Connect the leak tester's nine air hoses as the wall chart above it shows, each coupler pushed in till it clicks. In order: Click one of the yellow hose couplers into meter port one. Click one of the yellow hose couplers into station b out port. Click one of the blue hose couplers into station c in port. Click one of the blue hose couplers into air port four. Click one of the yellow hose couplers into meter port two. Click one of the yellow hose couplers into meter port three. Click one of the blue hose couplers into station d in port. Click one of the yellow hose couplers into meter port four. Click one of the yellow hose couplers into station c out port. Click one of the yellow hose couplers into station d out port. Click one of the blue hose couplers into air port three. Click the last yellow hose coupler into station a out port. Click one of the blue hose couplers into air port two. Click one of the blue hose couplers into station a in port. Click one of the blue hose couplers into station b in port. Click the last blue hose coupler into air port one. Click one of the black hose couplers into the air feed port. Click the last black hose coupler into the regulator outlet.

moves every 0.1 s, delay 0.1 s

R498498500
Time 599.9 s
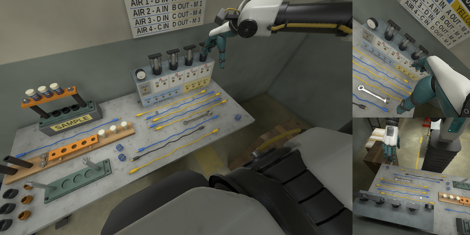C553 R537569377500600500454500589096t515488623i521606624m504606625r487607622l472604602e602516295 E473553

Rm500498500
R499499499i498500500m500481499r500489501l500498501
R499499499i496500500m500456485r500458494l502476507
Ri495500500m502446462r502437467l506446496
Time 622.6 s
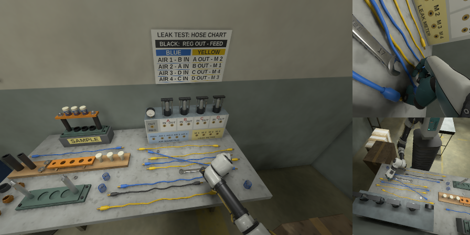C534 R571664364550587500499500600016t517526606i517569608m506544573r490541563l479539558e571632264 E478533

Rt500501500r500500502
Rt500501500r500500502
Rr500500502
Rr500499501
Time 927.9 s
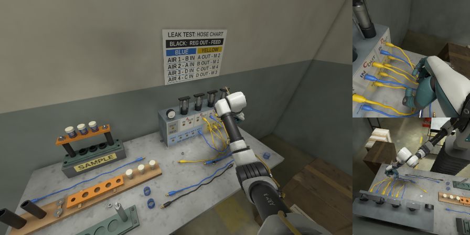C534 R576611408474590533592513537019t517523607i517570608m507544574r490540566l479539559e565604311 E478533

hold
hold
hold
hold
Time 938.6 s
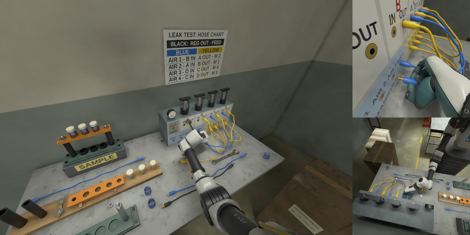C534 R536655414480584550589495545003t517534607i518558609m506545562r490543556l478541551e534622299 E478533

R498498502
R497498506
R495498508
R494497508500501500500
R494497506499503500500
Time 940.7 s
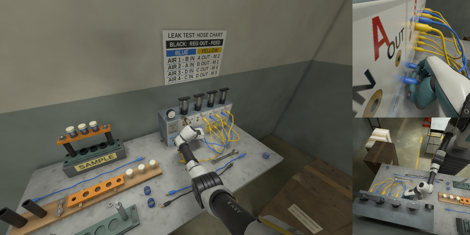C534 R531654422484585550592494539002t514535606i518559609m506545562r490543556l478541551e526614308 E478533

hold
hold
R493497503
R496497500
R500498497
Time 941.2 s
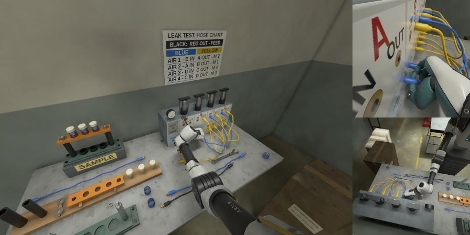C534 R531654422483584551592495539002t513536606i518559609m506545562r490543556l478541551e526614308 E478533

R502498495i507471478r500501500
R502498495
hold
hold
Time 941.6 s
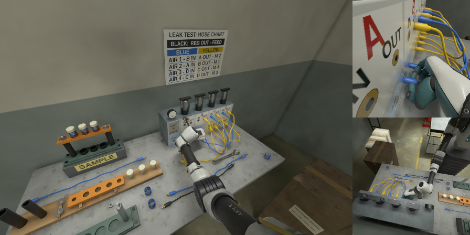C534 R533654420482584551591495540002t515535606i518559609m506545562r490543556l478541551e529616305 E478533

Rt506525483i507473479
Rt505519489i505479485m500500503r500499502l500500501
Rt503506497i501494495m500499506r500499503l501498505
Rt502495500i500506498m500499510r500498508
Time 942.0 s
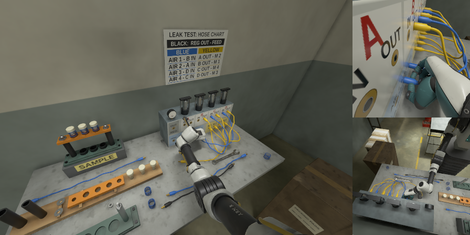C534 R533654420482584551591495540002t516535607i518558609m506545564r490543557l478541552e529616305 E478533

Rt501493501i499508499m500499508r500498507l501499507
Rt501492501i499508499r500499505l500500506
Rt500496500i499504500m500500502r500499504l500500503
R500499499t500499499i500501500r500500503
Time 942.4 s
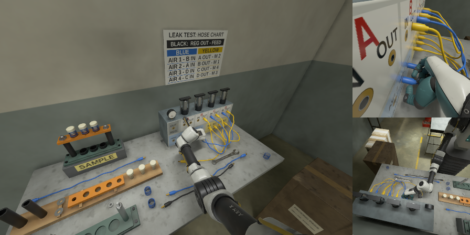C534 R533654420482584551591495540013t517527607i517567607m506543573r490540565l479539560e530616305 E478533

Rt500501499i500499500r500500503
hold
Ri500499500
hold
Rr500501500
hold
R500497498
R501494497
R502489494
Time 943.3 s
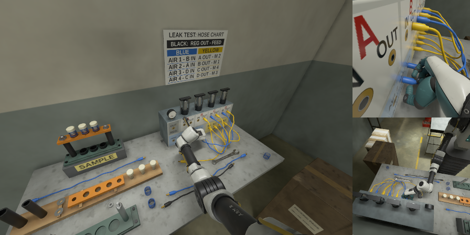C534 R533654420482584551591495540012t517528606i517566607m506543574r490540567l479539560e530616305 E478533

R504482491r500500499
R505474487t499496500i499504500
R508468482
R508462479500497500500
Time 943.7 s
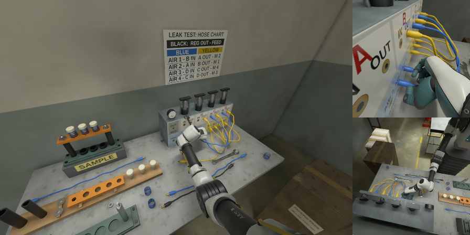C534 R535648416482584551591495540014t517527606i517567608m506543574r490541566l479539560e532619302 E478533

R506457477500492500500t500499500i500501500
R502452478500486500500
R497450479499480501500
R492453477499476501500
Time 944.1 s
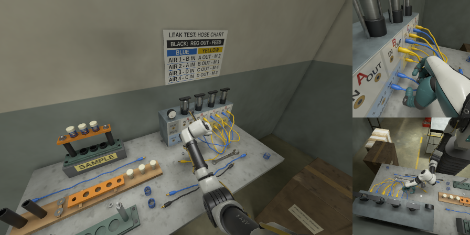C534 R537632408477584549587495549018t517524606i517570608m506543574r490540566l479539560e538623298 E478533

R487462472499474501500
R483477464499473501500
R481494458499473501500
R480510456499473501500
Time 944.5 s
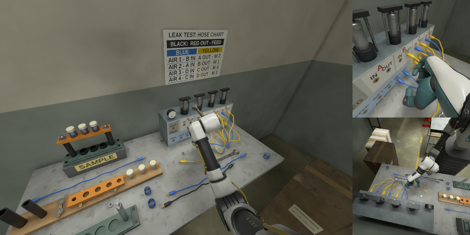C534 R532618397461584538566497575018t517524606i517570608m506543574r490540566l479539560e549625295 E478533

R481523459499474501500
R484534466499473501500
R488542475498473501500
R491547483498475501500
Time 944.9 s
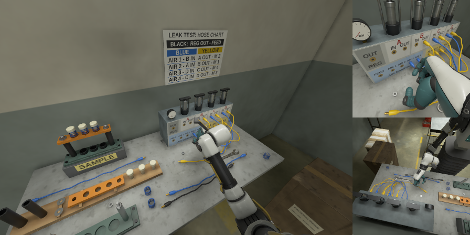C534 R525626381450584520534498594018t517524606i517570608m506543574r490540566l479539560e565628282 E478533

R493550487499478501500
R495543490500483501500
R497531493500489501500
R498518496
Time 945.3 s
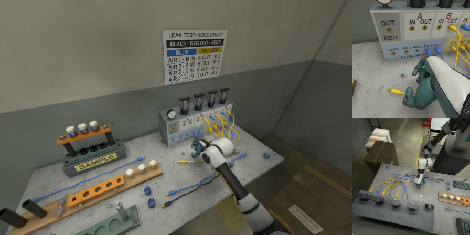C534 R522645374446584502504499600018t517524606i517570608m506543574r490540566l479539560e574628275 E478533

R499508498499498500500
R499501499
R499498500500500500500
hold
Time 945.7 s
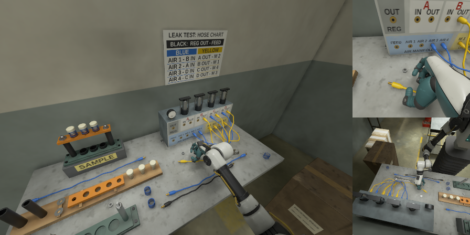C534 R521650373446584499498500600018t517524606i517570608m506543574r490540566l479539560e574628274 E478533

R498500499
R495505499
R490511499
R483518500
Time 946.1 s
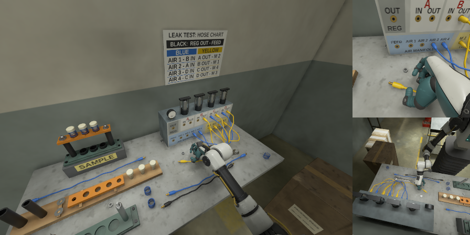C534 R520651373445584499499500600018t517524606i517570608m506543574r490540566l479539560e573629274 E478533

R479523499
R480524499
R484522499
R490517500
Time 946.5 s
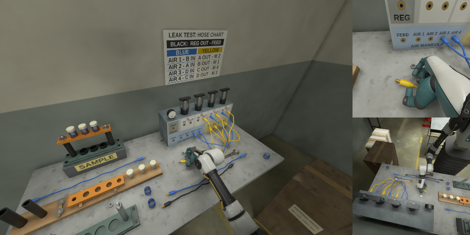C534 R513661373445584499499500600018t517524606i517570608m506543574r490540566l479539560e562633272 E478533

R495512499
R498506499
hold
R500500499
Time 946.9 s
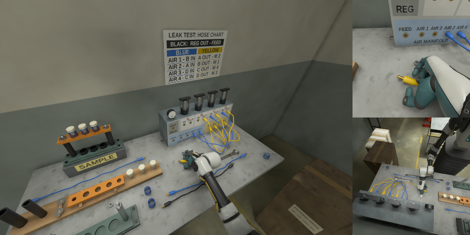C534 R511665373445584499499500600018t517524606i517570608m506543574r490540566l479539559e557635271 E478533

Rt501505500i501495500
hold
Ri500495500
Ri500495500
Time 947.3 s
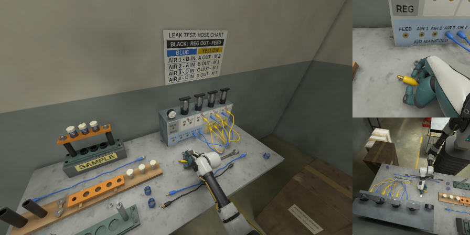C534 R511665373445584499499500600012t518528606i518566608m506543574r490540566l479539559e558635271 E478533

Rt500501500i500495500
Rt500502500i501495500
Rt500503500i501495500
Rt500504500i501495500
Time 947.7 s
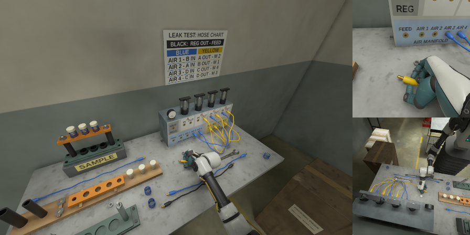C534 R511665373446584500499500600007t518530606i518560608m506543574r490540566l479539559e557635271 E478533

Rt500499500i500499500
Rt501510495i502490494m500500499r500500499l500500499
Rt502521489i504481487m500500497r500500497l500500497
Rt503527484i505476482
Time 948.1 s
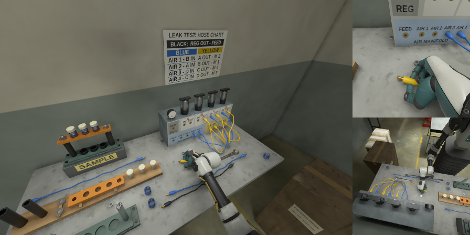C534 R511665373446584499499500600003t518532606i519558607m507543573r490540565l479539559e557635271 E478533

Rm500500497r500500497l501501497
Rt503525484m500500497r500500497
Rm500500497l501501498
Rt504525483m500500497r500500497l500500498
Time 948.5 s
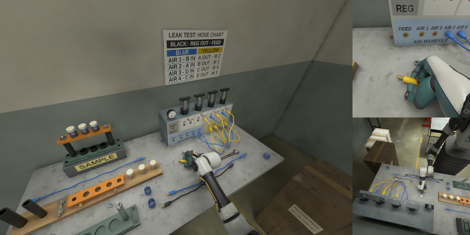C534 R511666373446584499499500600002t518534606i519558607m507543569r490541562l479540555e558635271 E478533

hold
Ri506475482m500500497r500501497l500500498
R499497499
R499494499t503525483m500500497r500501497l500501498
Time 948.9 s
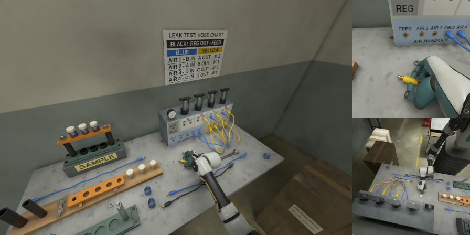C534 R511666373445584499499500600002t518534606i518558608m507544566r490541559l479540553e558635271 E478533

R500487500500501500500t503524484i506476483m500501498
R500479501500503499500t502520488i505479487m500501498r499501498l500501498
R502469502500508499500t502516491i504483490m500501498r499501498l500501498
R504461504500515498500t501512494i503486492m500501498
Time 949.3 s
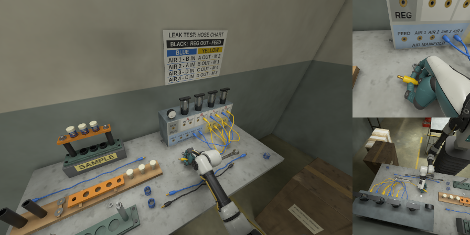C534 R512660373446584501502500600002t518534606i518558608m507544563r490542556l478541551e558635271 E478533

R507453506500521498500t501513493i503485491m500501499r500501499l500501500
R508448507500526497500t502516491i504482489r500501500l500500501
R510447509499529497500t502519489i504480487m500500501
R512448512498530497500t503522486i504478484
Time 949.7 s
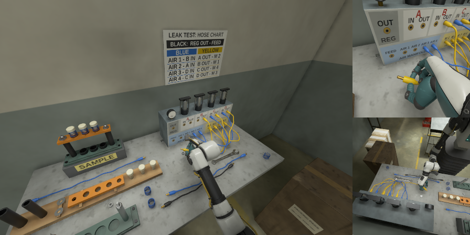C534 R515642376451586517532500595003t517534606i518558609m507545561r490543555l478542550e552635273 E478533

R516452515498529497500t504524485i506476482
R520457519498529496500t504526483i505475480
R524462523498528497500i506475480
R527466525497528497500
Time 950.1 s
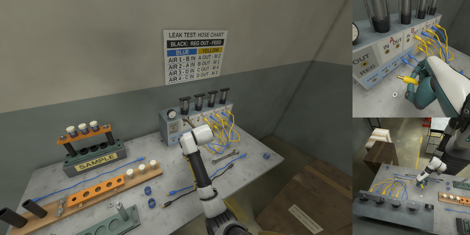C534 R523624384464588532567500575002t517534606i519558608m507545562r490543555l478542551e538631285 E478533

R526473526497526497500
R522482528498524497500
R513496528498518498500
R502512527499511499500
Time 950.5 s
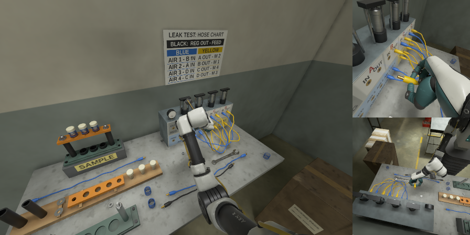C534 R534616395479590538588500547002t517534606i518558608m507545562r490543555l478542551e533621300 E478533

R494523523
R491527519
R491523516
R491516514
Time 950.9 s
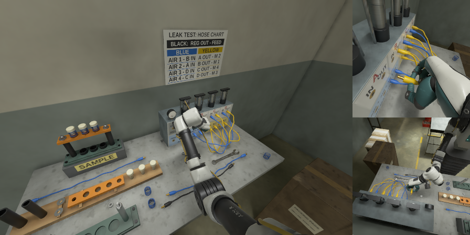C534 R532625405482591538591500542002t517534606i518558608m507545562r490543555l478542551e529617304 E478533

R492510511
R494504508t504522486i505478484
R497500504t503518489i504481487m500500498r500501499l500501499
Rt503514493i503485491
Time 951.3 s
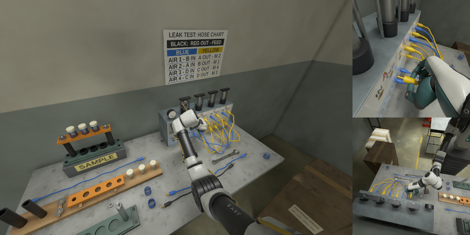C534 R529629409482590539591500542003t517534606i518558608m507545562r490543555l478542551e527615305 E478533

Rt503512494i503486492m500500499l501500500
R500498498500501500500m500500501
hold
Rr500499501
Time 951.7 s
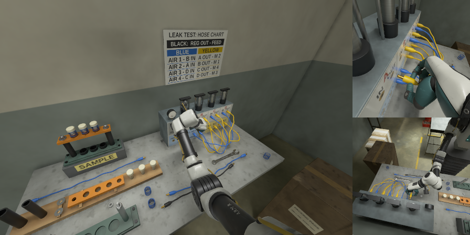C534 R529629410482590539591500541003t519534606i518558609m507545561r490544555l478542550e527615306 E478533

R499498499
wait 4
R497498501
R494498504
R493498506
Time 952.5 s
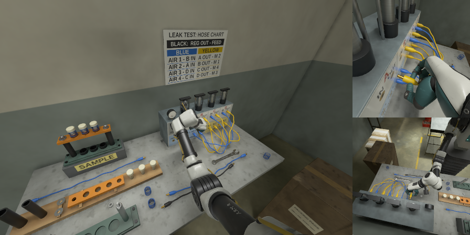C534 R529629410482590539591500541003t519533606i518558609m507545562r490543556l478542550e526615306 E478533

R495498507500499499500
R497496507498497499500
R498494506496495498500
hold
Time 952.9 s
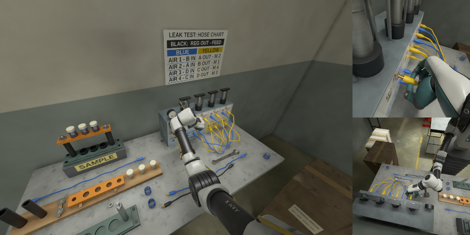C534 R527629413482591537590500543003t519534606i518558609m507545562r490543556l478542550e525612308 E478533

Rt501515492i503484489m500500501
Rt502518490i504481487
Rt503520489i505479485
Rt503523487i504477483
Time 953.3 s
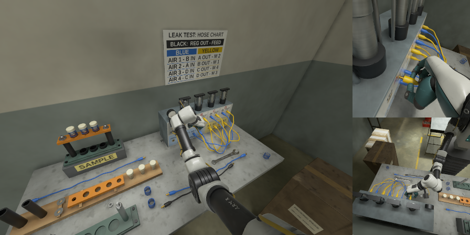C534 R527629414483592534589500545003t518534606i519558609m507545562r490543556l478542550e524610310 E478533

R497497501t504526483i506475479
R495497503501499501500
R493497506502499501500
R491496509t504525484i506475480
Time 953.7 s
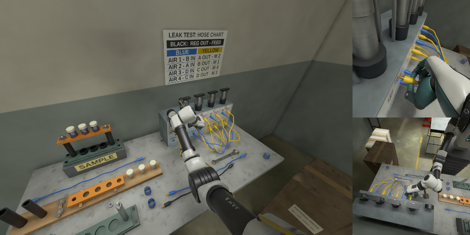C534 R527629414482592535589500545003t517534606i518558608m507545563r490543556l478542550e524610310 E478533

R490496509501500500500
R488496510
R487496510
R488497509
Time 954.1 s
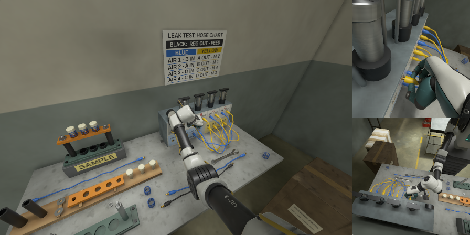C534 R525629417482592535589500545002t515535605i518558608m507545563r490543556l478542550e522607313 E478533

R488498509
hold
hold
hold
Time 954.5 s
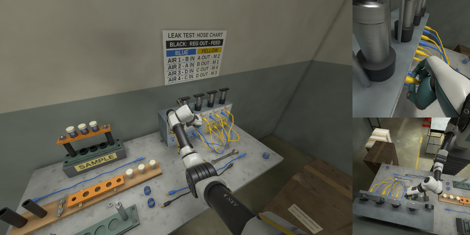C534 R524629418482592536590500544002t514536605i518559608m507545563r490543556l478542550e521606313 E478533

R493498503
R496498500
R499498497
R501498496
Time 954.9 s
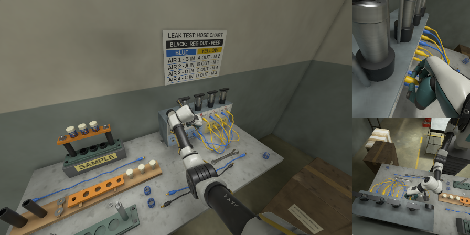C534 R524629417482591536589500545002t515535605i518559608m507545563r490543556l478542550e522607312 E478533

R501498496
hold
hold
hold
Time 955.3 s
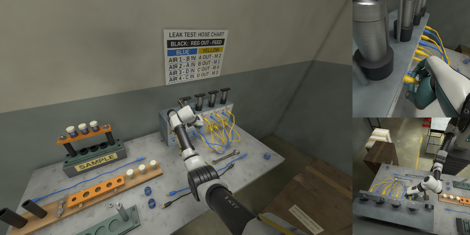C534 R526629416482591536589500546002t516535605i518559608m507545563r490543556l478542550e524609310 E478533

Rt502513493i503485492
R500498497t499500500i500499500
Rt500498500i500502500
Rt500496500i500503499
Rt500493500i499507499m500499503r500499502l500499501
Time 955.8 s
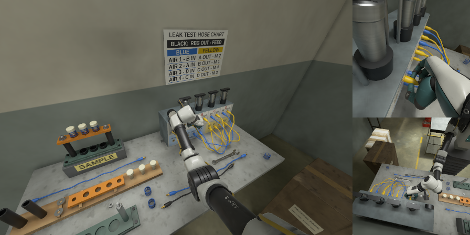C534 R526629416482592536589500546005t516534606i518561609m507545563r490543556l478542550e524609310 E478533

Rt500492501i499507499m500499506r500497503l501498505
Rt501497500i500504499m500500506r500498506l500498503
Rt501501500i500500499m500500506r500499504l501498505
Rt501502500i500499500m500499505l500499504
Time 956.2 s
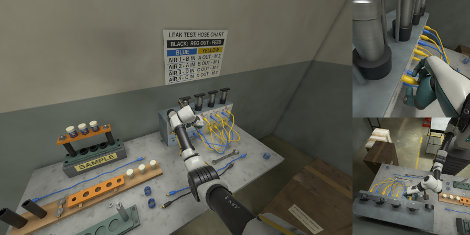C534 R526629416482592536589500546016t516526606i517568608m507544568r490540559l478540554e524609310 E478533

Rm500499504r500500502
Rr500500502l500500502
Rr500500502l501500502
Rm500500501r500500502
Rr500500502
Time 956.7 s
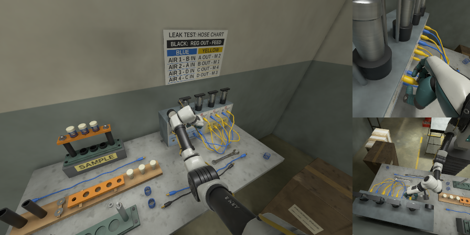C534 R526629416482592536589500546013t517528606i517567608m507543574r490540564l479539559e524609310 E478533

R500495498r500500502
R501492496
R503484492
R505478488t500496500i500503500
R507470483
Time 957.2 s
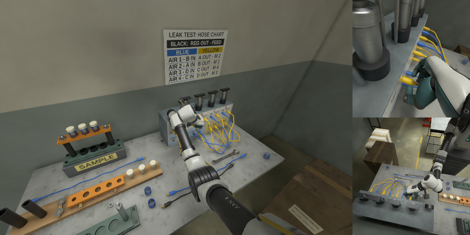C534 R527626415482592536589500546013t517528606i517567608m507543574r490540566l479539559e524609310 E478533

R508469478500499500500
R505475470500494500500
R500486462501488501500
R493498455502481501500
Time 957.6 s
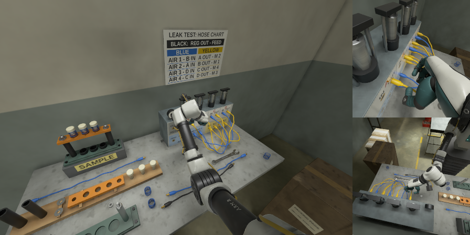C534 R529616406481591536588500548018t517524606i517570608m507543574r490540566l479539559e527613308 E478533

R488507452502476501500
R484512449501474502500
R483513448501473502500
R483516449502472503500
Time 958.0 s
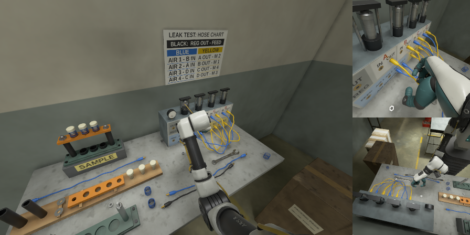C534 R525617388469590531570500572018t517524606i517570608m507543574r490540566l479539559e535626294 E478533

R483519449502472503500
R483521450501472503500
R483523451500472503500
R483524451500472504500
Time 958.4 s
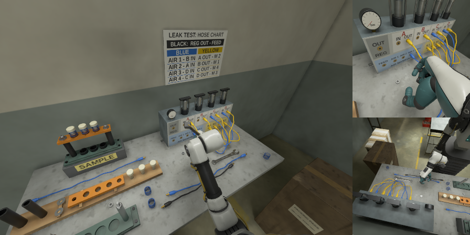C534 R519625368457588519538499592018t517524606i517570608m507543574r490540566l479539559e547635276 E478533

R482524450500472504500
R482524451500472504500
R483526454500473504500
R484530459499475504500
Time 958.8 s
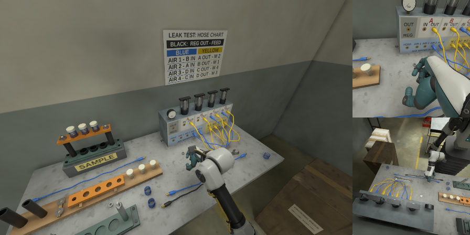C534 R512635347449586501501500600018t517524606i517570608m507543574r490540566l479539559e565635260 E478533

R486533464499478503500
R490528475499485502500
R494521485499492502500
R496511494
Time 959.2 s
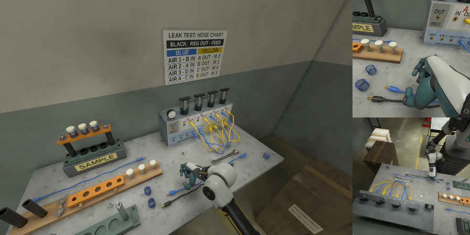C534 R507647332448584485472500596018t517524606i517570608m507543574r490540566l479539559e574632249 E478533

hold
hold
R499499500
hold
hold
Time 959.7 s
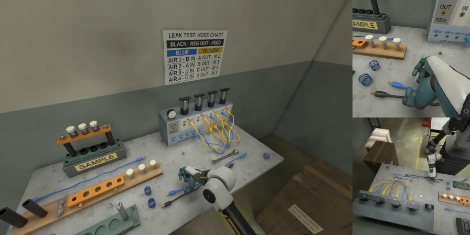C534 R506650331448584483469500595018t517524606i517570608m507543574r490540566l479539559e574632247 E478533

hold
R498500501
hold
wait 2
R494505499
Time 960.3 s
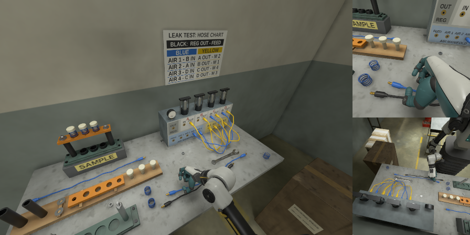C534 R506650331448584483469500595018t517524606i517570608m507543574r490540566l479539559e574633247 E478533

R488512498
R481520497
R478524497500500501500
R480525496
